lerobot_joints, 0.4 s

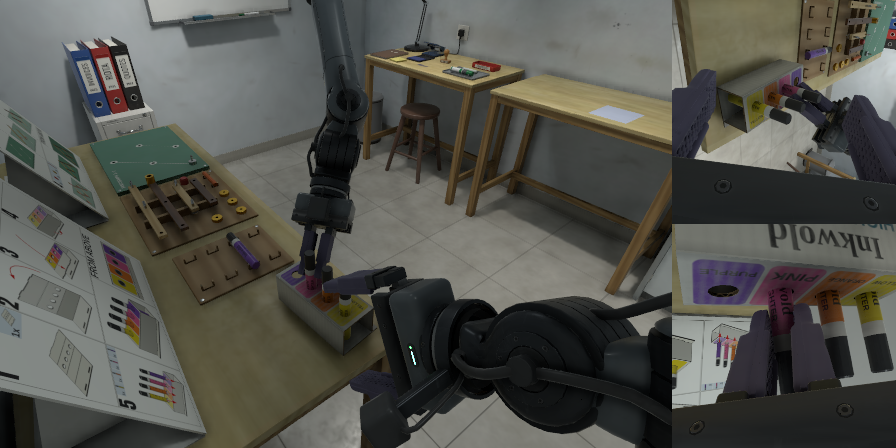R joints -36 52 -53 107 22 -3 15, 132 -182 892, 54 47 -69, -66 75 0, 16. L joints 38 55 -115 122 12 -14 -75, 198 37 1005, 19 -79 -59, -7 -61 79, 94. Torso joints 658. Base. Camera 348 253 1332, -42 -69 -58, -85 52 -1
{"right_j1.pos": -35.6, "right_j2.pos": 52.0, "right_j3.pos": -52.8, "right_j4.pos": 106.7, "right_j5.pos": 22.2, "right_j6.pos": -2.8, "right_j7.pos": 15.1, "right_grip.pos": 17, "left_j1.pos": 37.6, "left_j2.pos": 54.7, "left_j3.pos": -114.9, "left_j4.pos": 122.0, "left_j5.pos": 12.0, "left_j6.pos": -13.6, "left_j7.pos": -75.0, "left_grip.pos": 100, "t1.pos": 658.4, "forward.pos": 0.0, "left.pos": 0.0, "turn_left.pos": 0.0}

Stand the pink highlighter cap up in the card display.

{"right_j1.pos": -35.1, "right_j2.pos": 51.0, "right_j3.pos": -52.9, "right_j4.pos": 105.0, "right_j5.pos": 21.7, "right_j6.pos": -2.2, "right_j7.pos": 15.2, "right_grip.pos": 9, "left_j1.pos": 37.6, "left_j2.pos": 54.7, "left_j3.pos": -114.9, "left_j4.pos": 122.0, "left_j5.pos": 12.0, "left_j6.pos": -13.5, "left_j7.pos": -75.0, "left_grip.pos": 100, "t1.pos": 658.4, "forward.pos": 0.1, "left.pos": 0.0, "turn_left.pos": 0.0}
